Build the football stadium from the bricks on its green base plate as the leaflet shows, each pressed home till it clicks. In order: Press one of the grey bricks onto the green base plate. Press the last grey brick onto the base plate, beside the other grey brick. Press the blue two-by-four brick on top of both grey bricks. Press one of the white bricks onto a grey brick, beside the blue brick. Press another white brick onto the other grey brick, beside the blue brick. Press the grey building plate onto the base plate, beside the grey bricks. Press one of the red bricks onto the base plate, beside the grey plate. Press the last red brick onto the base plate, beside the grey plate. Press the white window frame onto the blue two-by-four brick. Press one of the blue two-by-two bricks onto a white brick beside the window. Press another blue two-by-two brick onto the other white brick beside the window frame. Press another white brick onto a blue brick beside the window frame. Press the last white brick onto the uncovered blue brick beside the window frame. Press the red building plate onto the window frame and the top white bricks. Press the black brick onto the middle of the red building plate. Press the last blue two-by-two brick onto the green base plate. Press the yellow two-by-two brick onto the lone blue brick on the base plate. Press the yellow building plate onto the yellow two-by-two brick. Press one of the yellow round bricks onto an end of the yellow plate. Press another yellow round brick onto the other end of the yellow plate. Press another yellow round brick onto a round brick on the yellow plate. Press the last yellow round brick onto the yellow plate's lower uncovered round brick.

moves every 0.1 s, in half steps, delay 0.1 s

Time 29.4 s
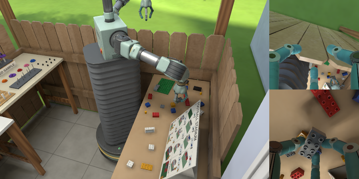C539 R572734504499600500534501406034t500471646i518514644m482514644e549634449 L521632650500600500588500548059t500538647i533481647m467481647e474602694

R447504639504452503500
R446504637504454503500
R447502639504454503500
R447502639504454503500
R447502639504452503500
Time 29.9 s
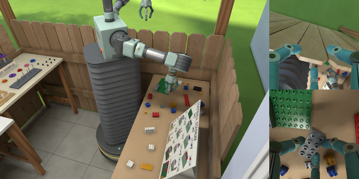C539 R561734534496600502564504423034t500471646i518514644m482514644e562637471 L521632650500600501588500548059t500538647i533481647m467481647e474602694

R447504639505452502500e534510641
R448508636505454502500
R450512631505456502500
R462520600504468500500
R475524563503480501500
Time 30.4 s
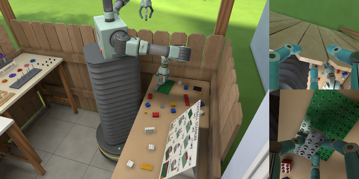C539 R550735564494600503586507450034t500471646i518514644m482514644e569641501 L521632651500600500588500548059t500538647i533481647m467481647e474602694

R488520526
hold
hold
hold
hold
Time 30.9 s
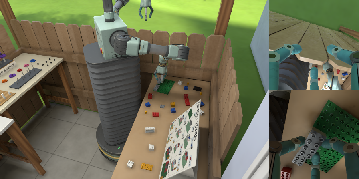C539 R548738570493600503589507455034t500471646i518514644m482514644e568644510 L521632650500600500588500548059t500538647i533481647m467481647e474602694

R499508498498502496500
R499516498
R498526496
R500532496499500498500
R497530495
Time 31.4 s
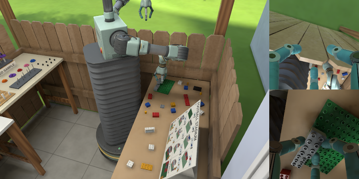C539 R548741570495600502589506454034t500471646i518514644m482514644e568645511 L521632651500600500588500548059t500538647i533481647m467481647e474602694

R498524496
R498514496
R499510498
R496504497
R495504498
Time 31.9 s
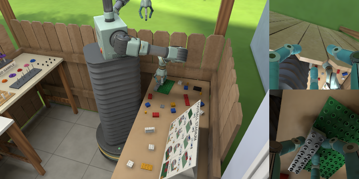C539 R548744569495600502589505455034t500472646i518514644m482514644e567648512 L521632651500600500588500548059t500538647i533481647m467481647e474602694

R494502496
R495504494
R497502493
R502502495m505492497
R503502496
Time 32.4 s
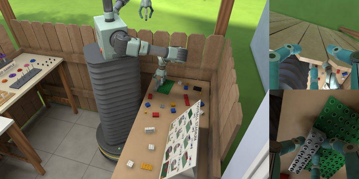C539 R547745569495600502589505455033t500472646i518514644m483514644e567648511 L521632651500600500588500548059t500538647i533481647m467481647e474602694

R504502500
R503502501
R501502502
R498504501
R496504497
